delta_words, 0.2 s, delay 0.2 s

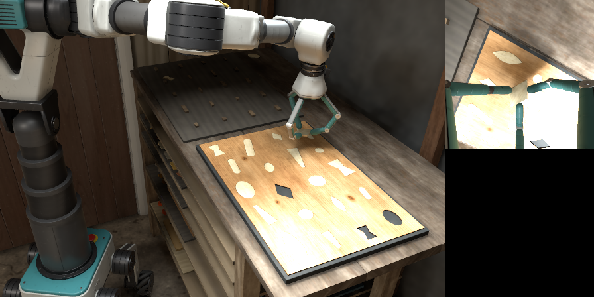R 218 671 1048, -1 100 3, 36 3 -93, 34, tips 0 -23 167, 21 11 167, -20 11 167. Base. Camera 716, 0 56 83, 100 0 0

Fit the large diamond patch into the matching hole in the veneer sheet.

R left 9 down 2 near 55 cw 1 close 15t500504498i499497499m501497499 B500500500
